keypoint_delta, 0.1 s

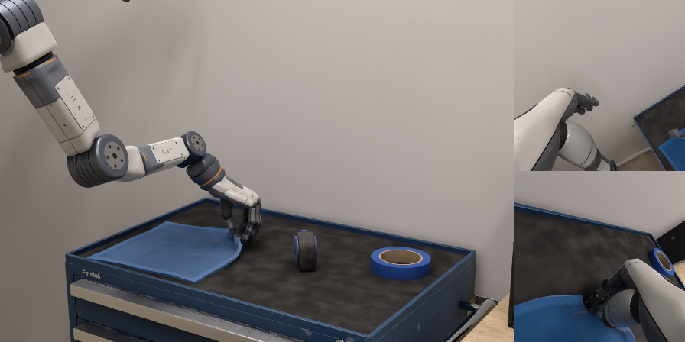R -39 594 1679, 2 100 0, 98 -2 18, 0, tips 12 39 124, 22 47 125, 1 51 126, -13 47 122, -27 49 110. L -229 107 1794, 0 100 0, -56 0 -83, 96, tips 15 12 123, 21 -106 124, 4 -106 125, -13 -107 122, -28 -104 102. Camera 611, 0 26 97, 100 1 0

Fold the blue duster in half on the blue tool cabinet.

R498492499500501499500501499t508539478i496480490m504487494r500500500l500501500 L500500500
